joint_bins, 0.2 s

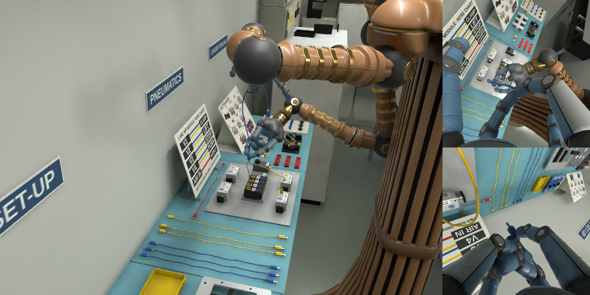R joints 14 -20 -11 132 40 -79 -52, 512 -58 298, 50 64 -58, 37 45 81, 0, tips 0 24 141, 13 0 180, 0 -21 104, -14 0 180. L joints 49 98 -89 133 -78 45 -26, 492 -37 601, 0 -65 -76, -30 -72 62, 0, tips 0 7 163, 115 0 177, 0 -7 162, -116 0 177. Torso joints 655. Base. Camera 253 1446 1071, 22 -87 -44, -97 -26 2

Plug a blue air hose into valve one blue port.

134 127 151 128 153 107 106 0 128 128 128 128 128 128 128 128 128 128 128 128 111 130 124 131 109 115 155 0 128 128 128 128 128 128 128 128 128 128 128 128 128 128 128 128
